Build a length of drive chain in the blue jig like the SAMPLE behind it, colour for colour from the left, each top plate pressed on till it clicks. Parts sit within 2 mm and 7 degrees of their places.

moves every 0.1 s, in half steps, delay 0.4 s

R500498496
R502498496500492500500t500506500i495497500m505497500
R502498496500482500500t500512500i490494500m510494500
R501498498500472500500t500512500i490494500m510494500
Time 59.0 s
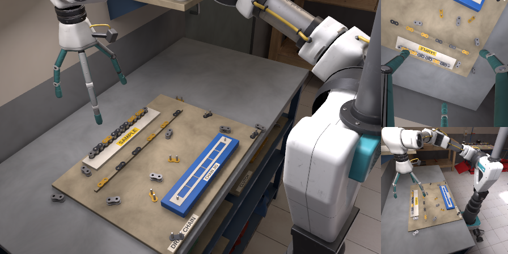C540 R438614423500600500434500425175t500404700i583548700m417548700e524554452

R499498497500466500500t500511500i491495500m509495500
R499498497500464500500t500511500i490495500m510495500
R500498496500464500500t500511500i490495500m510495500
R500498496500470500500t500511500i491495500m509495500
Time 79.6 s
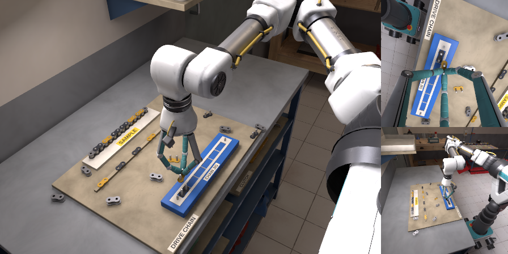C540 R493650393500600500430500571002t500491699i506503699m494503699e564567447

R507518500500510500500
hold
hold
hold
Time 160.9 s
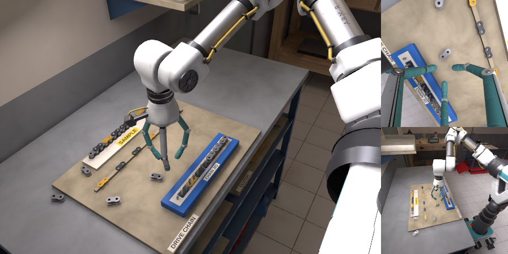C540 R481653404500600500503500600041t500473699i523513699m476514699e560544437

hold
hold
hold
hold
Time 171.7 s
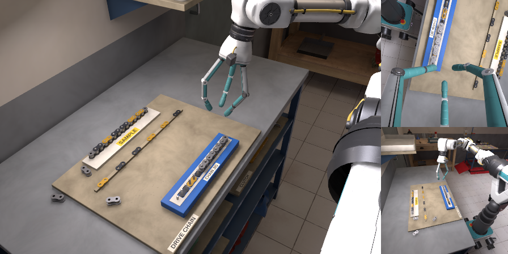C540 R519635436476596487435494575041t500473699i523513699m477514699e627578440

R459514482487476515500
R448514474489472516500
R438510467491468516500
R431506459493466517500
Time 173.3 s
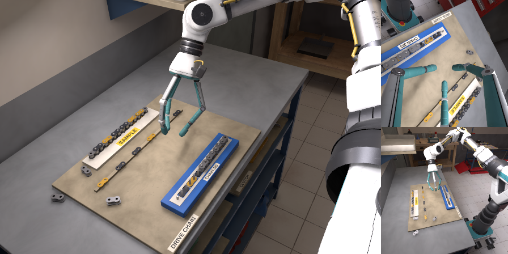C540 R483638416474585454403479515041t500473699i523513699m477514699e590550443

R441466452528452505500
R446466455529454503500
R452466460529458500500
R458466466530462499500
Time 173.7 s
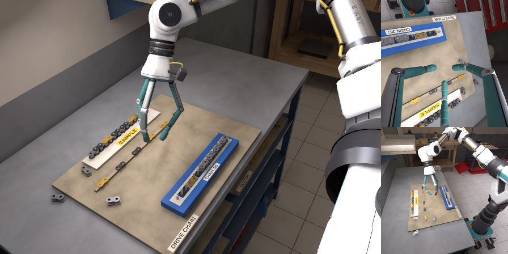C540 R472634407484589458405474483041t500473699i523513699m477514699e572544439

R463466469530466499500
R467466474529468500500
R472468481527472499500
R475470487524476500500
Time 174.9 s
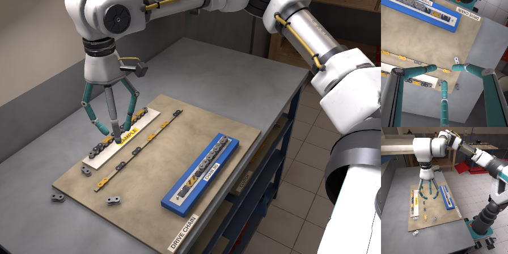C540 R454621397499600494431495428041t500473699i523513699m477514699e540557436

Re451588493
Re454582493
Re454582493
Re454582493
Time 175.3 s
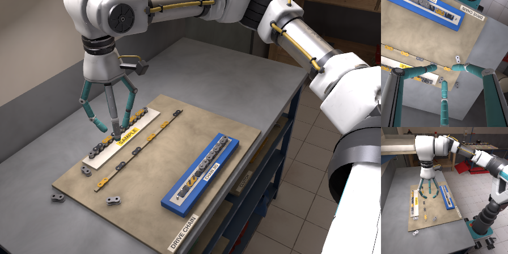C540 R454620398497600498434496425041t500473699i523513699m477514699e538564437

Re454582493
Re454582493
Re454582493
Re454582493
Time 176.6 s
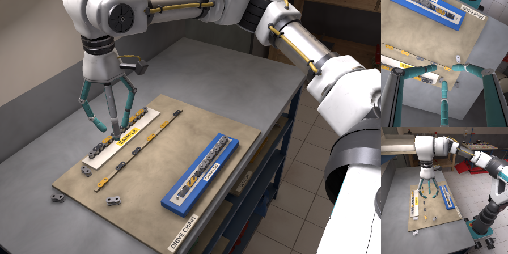C540 R454619398497600498434496425041t500473699i523513699m477514699e538564437

R540484562509516501500e557470515
R548482572510518500500e567466515
R556480580512522501500e576468516
R566480587512524501500e585466515
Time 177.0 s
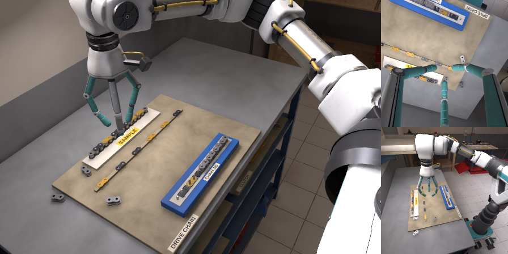C540 R456619403497600501431498427041t500473699i523513699m477514699e541563438

R577480592509526501500e592470515
R588480595509528501500e602476514
R598482594506530502500e611476511
R606486593506532502500e620484510
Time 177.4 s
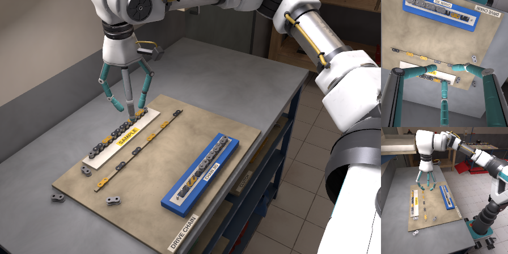C540 R463616414497600506425502434041t500473699i523513699m477514699e551557440

R614492588502534504500e628490505
R621500581499536504500e631502503
R624508574495536504500e635516501
R626518560491536506500e636526497
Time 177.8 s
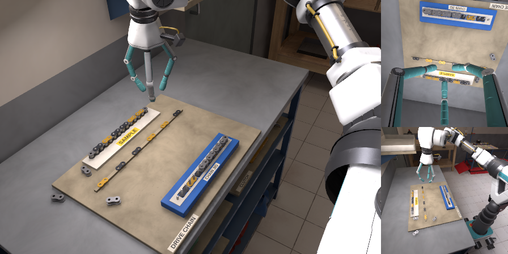C540 R476614430497599511416504446041t500473699i523513699m477514699e567552443

R624530546485534507500e635540494
R618542530482532509500e632556492
R606548515479530512500e623572490
R587550501477526516500e610580488
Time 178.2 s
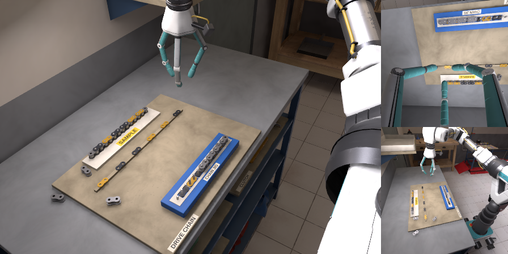C540 R495613444497599512407501463041t500473699i523513699m477513699e588552443

R563544493476522517500e596586488
R544538489478518518500e578586489
R530534489480514518500e563586490
R524536490484510516500e550588491
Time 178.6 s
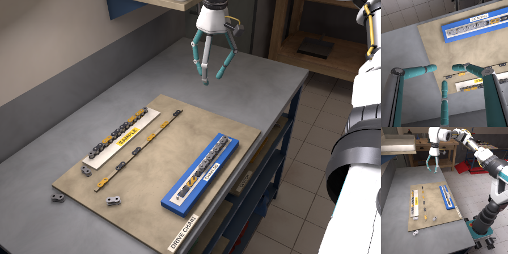C540 R514619451493600504402494481041t500473699i523513699m477514699e610559442

R521542490488504511500e535584492
R518546491491498506500e523586499
R511550488492494502500e511580498
R503552482492490502500
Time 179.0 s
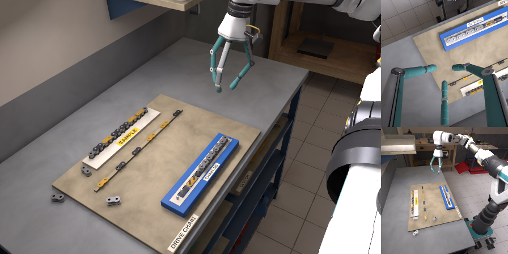C540 R522626449482598493402482494041t500473699i523513699m477514699e624572440

R494552474494486501500
R483548469496484502500
R473544462496480502500
R466540457497478501500
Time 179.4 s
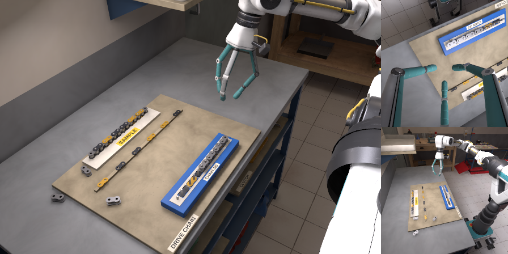C540 R525633448477596486403477496041t500473699i523513699m477514699e628585440

R459536454499476502500
R452530450501474503500
R447524446502472501500
R445518445503470502500
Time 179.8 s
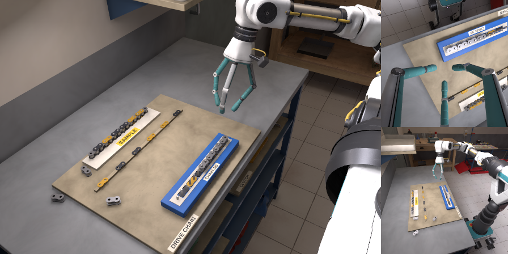C540 R523642444478596481404476488041t500473699i523513699m477514699e628585440

R445514445506470502500
R445510445507468500500
R447506446510470500500
R448502449510470500500
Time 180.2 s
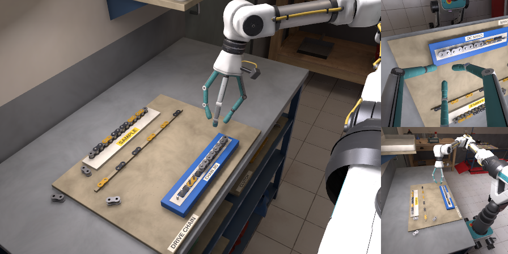C540 R516647436481596478406476475041t500473699i523513699m477514699e621567440

R451498451513470499500
R455492457514472500500
R457488460516474501500
R458484466519476501500
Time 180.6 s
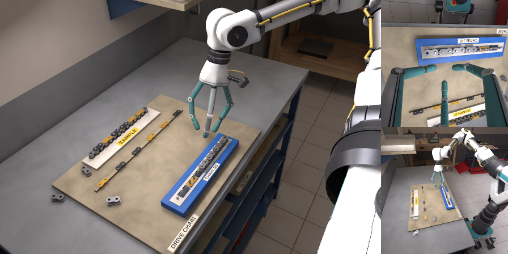C540 R508649428485597479412477459041t500473699i523513699m477514699e607554441

R457480470519478501500
R459476474520480502500
R463474477520482502500
R466474482520484502500
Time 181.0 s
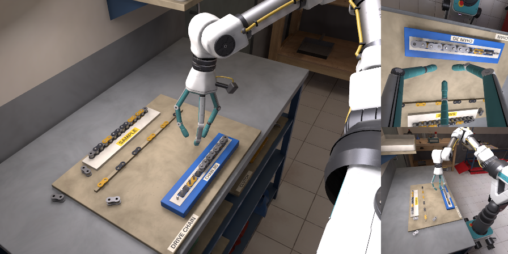C540 R500649422488598484419481444041t500473699i523513699m477514699e595546440

R470474484520486502500
R473476486518488503500
R477476487516490501500
R481480489513492502500
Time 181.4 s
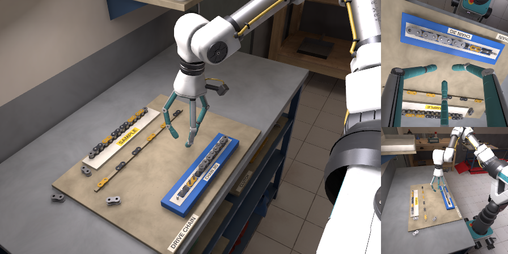C540 R494646419489599494427488433041t500473699i523513699m477514699e585539437

R487484491511494502500
R490488493507496500500
R493490495504496501500
hold
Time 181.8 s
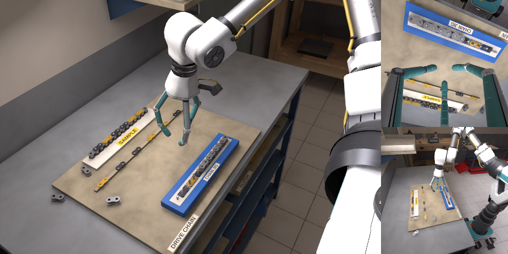C540 R489643417488599503432494427041t500473699i523513699m477514699e580534433

hold
hold
hold
hold
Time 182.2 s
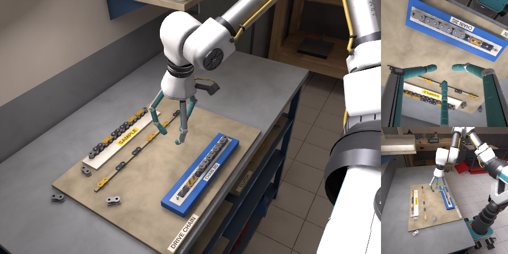C540 R487641417488599508434498425041t500473699i523513699m477514699e577531431

R502496501502502501500
R504492508501504503500
R507486515501506503500
R510480524501510506500
R513474531501512506500e540502501
R517468539502516508500e549502500
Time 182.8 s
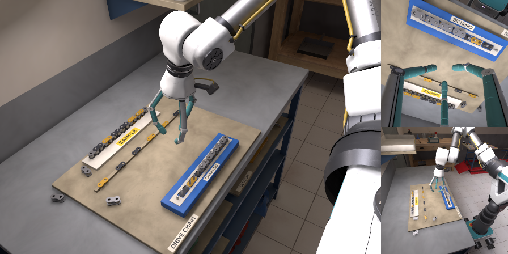C540 R487640417488599508434498425041t500473699i523513699m477514699e577531431

R520464545502518508500e556502500
R525460551500520510500e565508501
R529456557499524512500e574512502
R531454560498526513500e581518502
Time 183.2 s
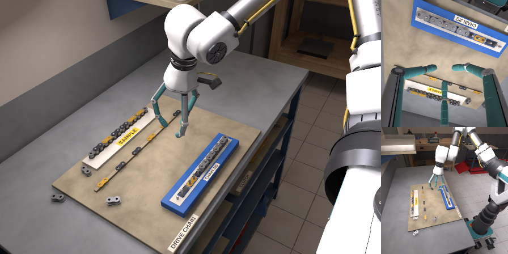C540 R488637421485598509430496428041t500473699i523513699m477514699e582532431

R536452561496528517500e587524501
R538452561495528518500e590530499
R541454560494528520500e595538500
R545456558494528520500e595546500
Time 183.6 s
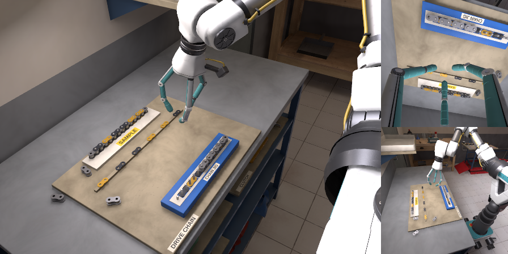C540 R492631430480597511423492437041t500473699i523513699m477514699e591532431

R545460555491528520500e591556502
R544464550488528521500e590566504
R538468543484528523500e584576505
R534474536483526525500e578586507
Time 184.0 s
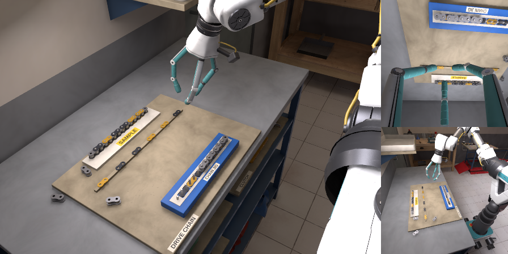C540 R497624440472595511416481450041t500473699i523513699m477514699e606536431

R527478528480524525500
R518484520479520524500
R509488511477516526500
R496492502476514525500e532612520
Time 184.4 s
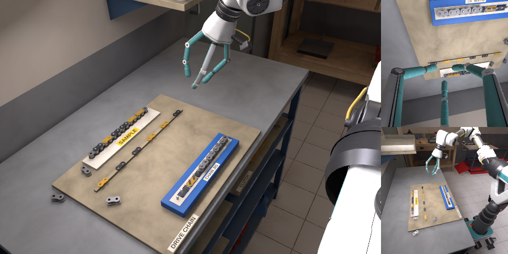C540 R503618449462592509412467465041t500473699i523513699m477514699e620545431

R486494493476510525500e517618524
R474500485474504521500e498622530
R464510478473498518500e482622534
R454520471474492513500
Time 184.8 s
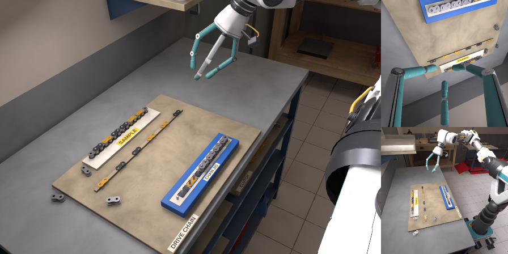C540 R505616452450587503415452480041t500473699i523513699m477514699e631560432

R444530461477486509500e444610539
R434536452479480502500e423600541
R423542442484474499500e404590541
R414544431489468495500e384574541
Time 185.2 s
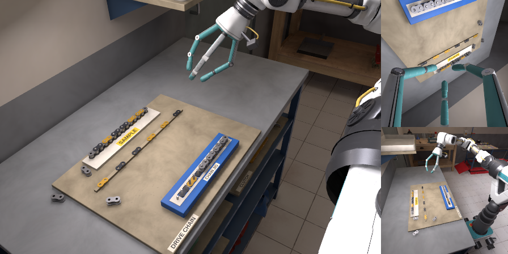C540 R501616450440580492421440490041t500473699i523513699m477514699e632579437

R408542419494462491500e369562538
R404538410499458487500e360546534
R405530405505456486500e350528528
R409520403509456484500e347508521
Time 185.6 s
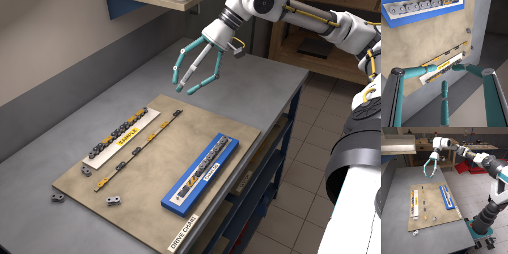C540 R491622442441577477423437488041t500473699i523513699m477514699e621596443

R416508403513460482500e350490513
R423498408514464480500e353474505
R428488414516468480500e360460498
R436482420519472479500e368448491
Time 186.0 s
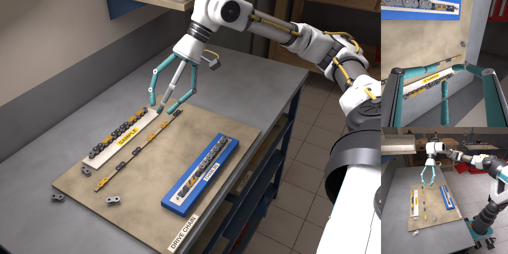C540 R477629427453580463424442471041t500473699i523513699m477513699e599605449

R445478425524474480500e377440485
R452476433525476481500e386434479
R459474440527478482500e396430474
R465474449529482483500e408428471
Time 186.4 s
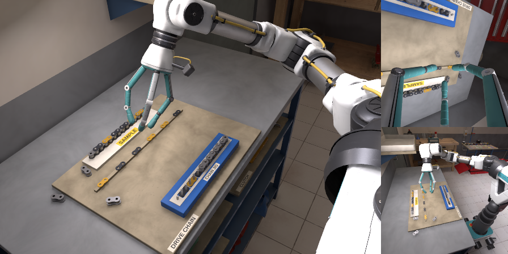C540 R465630413470587462426453452041t500473699i523513699m477514699e574602451

R472472456530484484500e420428469
R476472464529486486500e428432467
R480472469528490488500e438436467
R483474476525492488500e447444468
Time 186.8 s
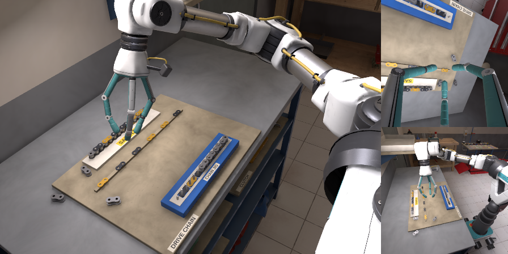C540 R458627404484594471429469437041t500473699i523513699m477514699e554592448

R486476481524494490500e456446469
R490478483521494490500e463454472
R492480487519496494500e474460477
R495482489515496496500e481468482
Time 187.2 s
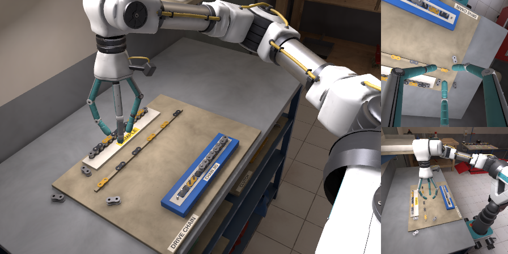C540 R455623399494599485432485428041t500473699i523513699m477514699e542581443

R496486492509498497500
R499492494507498497500
hold
R499496497
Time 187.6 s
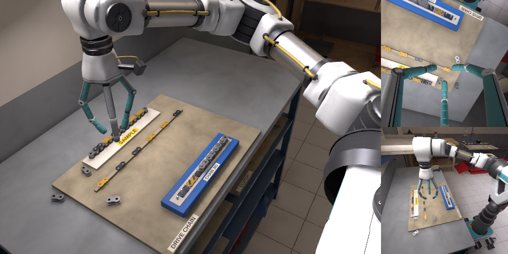C540 R453620398499600496434496425041t500473699i523513699m477514699e535572438

hold
hold
hold
R496506499e502500501
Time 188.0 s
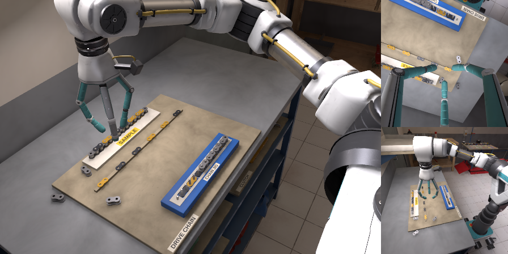C540 R453619398500600500434500425041t500473699i523513699m477514699e533570436

R487516501e497498498
R473532503e490496493
R460546509e484506491
R450558512e472520488
R445564513e470528487
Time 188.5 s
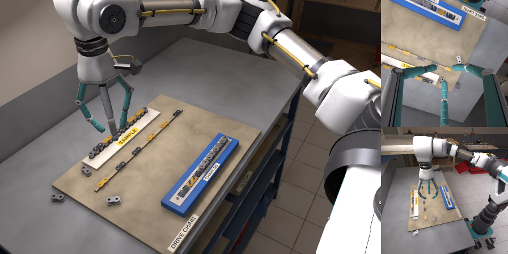C540 R453620398500600500434500425041t500473699i523513699m477514699e533569436

R444568515
R442568513
R444570515
R441570515
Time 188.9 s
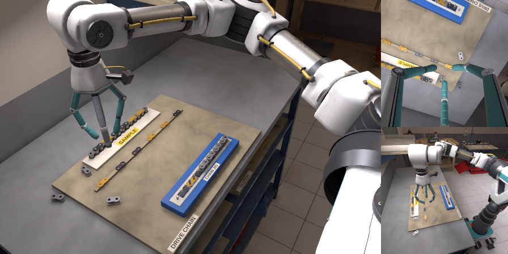C540 R446627400501600500434500425041t500473699i523513699m477514699e530569434

R443570516
R442568513501502503500
R445568513
R447564514
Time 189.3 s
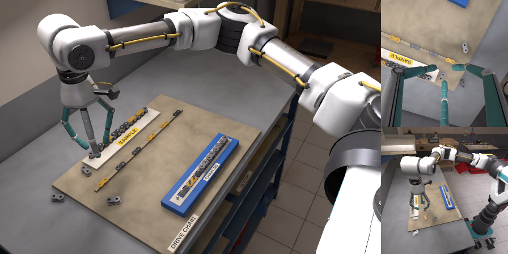C540 R437639402501600500434500425041t500473699i523513699m477514699e524575431

R456552511
R470536508
R483520503
R493508500
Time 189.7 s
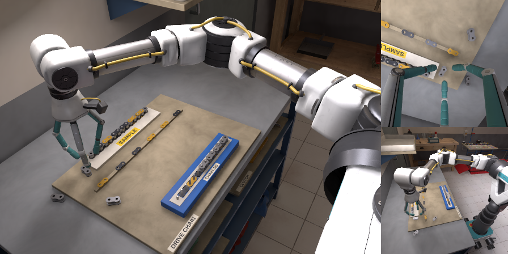C540 R428650405500600499434500425041t500473699i523513699m477514699e518581427

R498502499502500501500
hold
hold
hold
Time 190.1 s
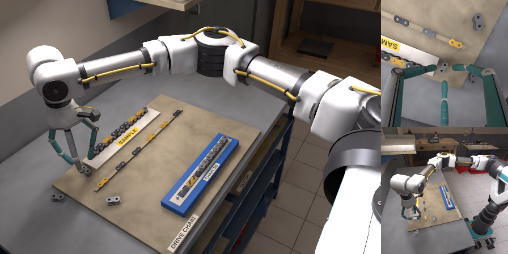C540 R423656407500600500434500425041t500473699i523513699m477514699e514585424

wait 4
R503512495t500505500i496498500m504498500e500502500
R505524496
R505526496t500505500m504498500
R502520497t500504500i497498500m504498500
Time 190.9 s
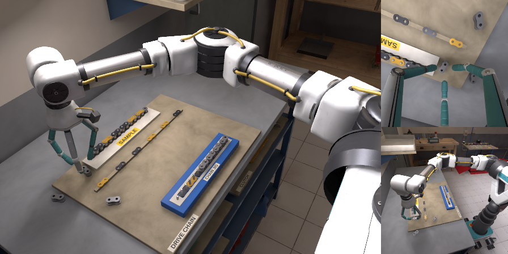C540 R423656407500600500434500425041t500473699i523513699m477514699e514586424

R502512497t500503499i497498499m503498499
R502508497t500506498i493496498m507496498
R502508497t500501500i500500501m500499500
R501510498t500503499i497498499m504497499
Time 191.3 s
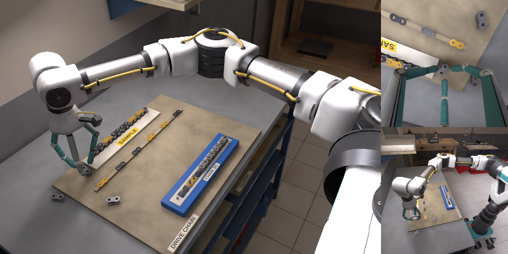C540 R423660407500600500434500425031t500478699i519511699m481511699e514586424

R499512497t500498501i502501501m497501501
R499512497
R501510496
R502508497m499501501
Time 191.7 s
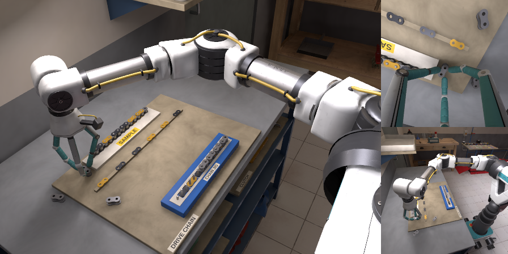C540 R423661407500600500434500425022t500482699i516509699m485508698e514587424

R502508497
R501506498t500498501
hold
Rt500496502
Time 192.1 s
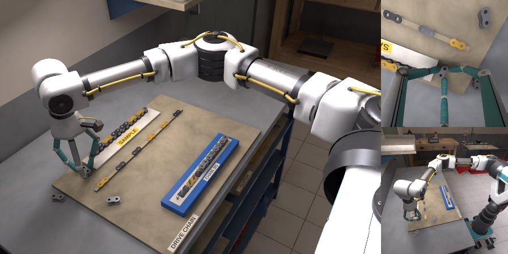C540 R423663406500600500434500425024t500482699i516509699m483509699e514588424

hold
Rt500495502
hold
Rt500494502
Rt500500501i499499501m503498500
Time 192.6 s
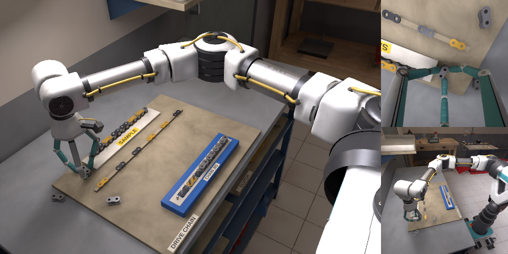C540 R423664406500600500434500425024t500483699i516509699m483510700e514589424

Rt500503501i497498501m505497500
Rt500504500
Rt500499500i499499500m501500500
Rt500503499i494496498m505496498
Rt500505499i492495497m508495497
Rt500506499m507494497
hold
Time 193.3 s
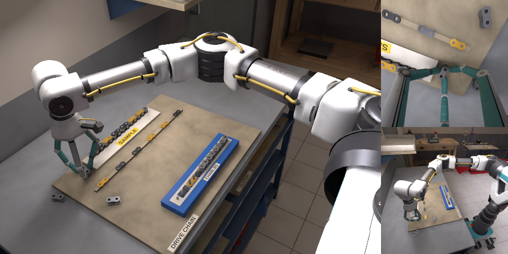C540 R423664406500600500434500425020t500485700i515509700m486509700e514589424

Rt500505498
Ri494494497
hold
hold
hold
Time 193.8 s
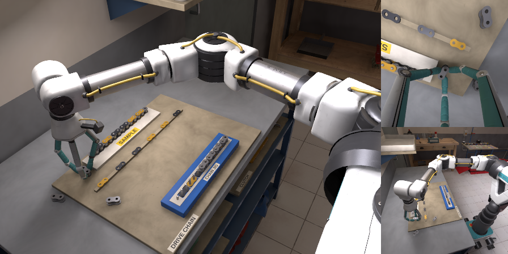C540 R423664406500600500434500425017t500486699i513509700m487508699e514589424

R504488498500502500500
R509472497500506500500
R525448495500516500500
R545428492500528500500i495495498m505494498
R567430488500538500500e548462540
